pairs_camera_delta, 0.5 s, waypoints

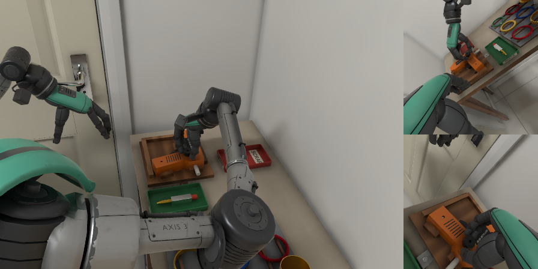R -37 45 965, -3 82 57, -63 -46 63, 23, tips 16 28 124, 24 65 125, 7 67 125, -10 42 57, -22 42 52. L -294 5 887, -3 81 58, -97 12 -22, 96, tips 15 12 123, 21 -106 124, 4 -106 125, -13 -107 122, -28 -104 102. Base. Camera 659, 3 -81 -58

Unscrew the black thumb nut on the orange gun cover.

R: position x=-3 y=+1 z=+0 rotation rx=-1.9 ry=+50.3 rz=+35.1 grip=+7 thumb thumb_x=-1 thumb_y=-4 thumb_z=+0 index index_x=+0 index_y=+3 index_z=+0 middle middle_x=+0 middle_y=+3 middle_z=+0 ring ring_x=+0 ring_y=-1 ring_z=+6 little little_x=+1 little_y=-1 little_z=+3 | L: position x=+0 y=+0 z=+0 | base forward=+0 left=+0 turn_left=+0.0
